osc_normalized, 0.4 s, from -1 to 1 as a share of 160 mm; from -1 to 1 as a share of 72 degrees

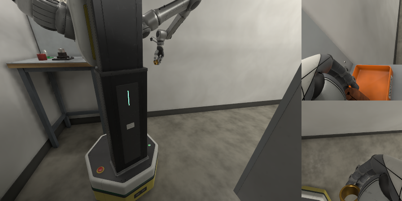R 242 -476 866, -28 61 -74, 28 -68 -68, 33, tips 15 27 134, 26 75 135, 7 78 135, -11 47 60. L 687 83 1037, -1 1 -100, -36 93 1, 23, tips 15 -30 134, 26 -69 136, 7 -70 136, -11 -63 131. Base. Camera -693 218 1022, 74 -51 -43, -56 -83 1

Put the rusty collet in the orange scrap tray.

[0.400, 0.500, 0.349, 0.070, -0.173, 0.150, 0.65, 0.000, -0.011, 0.005, 0.000, 0.000, 0.000, 0.000, -0.006, -0.006, 0.000, 0.000, 0.000, 0.055, -0.444, -0.238, -0.002, 0.000, -0.118, 0.85, -0.007, 0.015, 0.007, 0.003, -0.011, 0.008, -0.005, -0.006, 0.000, 0.000, 0.000, 0.000, 0.000, 0.000, 0.000]
